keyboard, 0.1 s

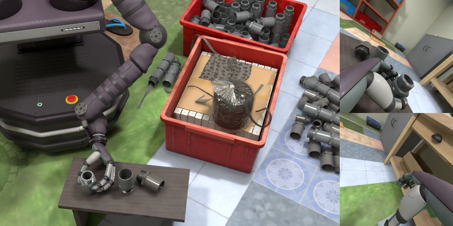R -693 936 617, 0 100 0, 23 0 -97, 114, tips 15 -24 137, 21 109 141, 4 109 141, -13 110 136, -28 111 118. L -245 1251 803, -41 26 -88, -91 0 42, 42, tips 15 -9 140, 21 -64 141, 4 -67 140, -13 -67 136, -27 -65 121. Camera 1496, 1 74 67, 100 -2 0

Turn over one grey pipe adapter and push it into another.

L> x20 thumb 1 -14 -5 index -1 8 -4 middle 0 5 -2 ring 0 2 0
